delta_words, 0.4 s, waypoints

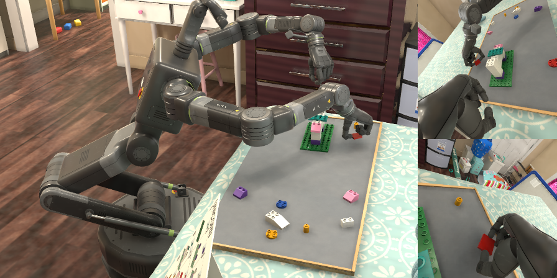R 453 958 1658, 0 100 0, 94 0 33, 15, tips 18 25 106, 17 67 107, 7 43 68, -10 40 61, -21 39 55. L 354 865 1923, -8 100 -2, -29 0 96, 3, tips 18 -34 106, 18 -61 108, 7 -43 74, -10 -40 66, -22 -39 60. Base. Camera 1000, -3 49 87, 100 5 0

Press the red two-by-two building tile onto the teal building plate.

R left 53 up 92 away 23 tipaway 3 cw 22 close 15t499505498i501493498m500500496r500501496l500501497 L left 1 close 1t500500500i500500499m500500500r500500500l500499499 B500500500
